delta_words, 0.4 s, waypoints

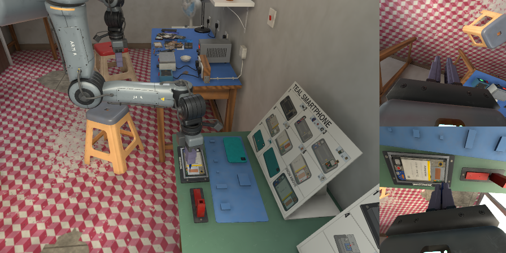R 20 635 703, 1 100 0, 34 0 -94, 7. L -324 530 1259, 0 100 -1, -31 1 95, 15. Base. Camera 721, 2 58 82, 100 -3 0

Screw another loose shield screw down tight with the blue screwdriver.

R left 2 down 4 near 1 cw 37 tipleft 1 close 7 L left 1 B500500500
